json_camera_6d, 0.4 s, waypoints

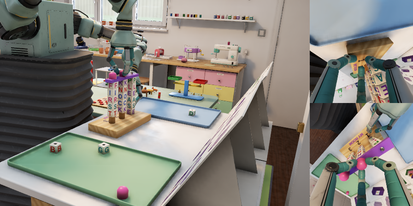R -118 -116 1029, -6 96 27, 99 9 -10, 22, tips 0 -19 145, 20 7 146, -14 9 145. L -114 7 1178, -4 93 -37, 100 5 1, 24, tips 0 19 147, 19 -10 147, -16 -9 147. Base. Camera 395, 5 -96 -28
{"right": {"position": [-0.118, -0.116, 1.029], "rotation": [0.120, -0.266, 0.956, 0.991, 0.088, -0.100], "gripper": 0.022, "thumb": [0.000, -0.019, 0.145], "index": [0.020, 0.007, 0.146], "middle": [-0.014, 0.009, 0.145]}, "left": {"position": [-0.114, 0.007, 1.178], "rotation": [-0.033, 0.370, 0.929, 0.998, 0.053, 0.014], "gripper": 0.024, "thumb": [0.000, 0.019, 0.147], "index": [0.019, -0.010, 0.147], "middle": [-0.016, -0.009, 0.147]}, "base": [0.000, 0.000, 0.000]}

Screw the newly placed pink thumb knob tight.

{"right": {"position": [-0.117, -0.125, 1.027], "rotation": [0.132, -0.265, 0.955, 0.990, 0.092, -0.111], "gripper": 0.031, "thumb": [0.000, -0.023, 0.146], "index": [0.023, 0.010, 0.146], "middle": [-0.017, 0.011, 0.145]}, "left": {"position": [-0.115, 0.009, 1.179], "rotation": [-0.034, 0.371, 0.928, 0.998, 0.055, 0.015], "gripper": 0.029, "thumb": [0.000, 0.019, 0.147], "index": [0.025, -0.015, 0.150], "middle": [-0.016, -0.009, 0.147]}, "base": [0.000, 0.000, 0.000]}
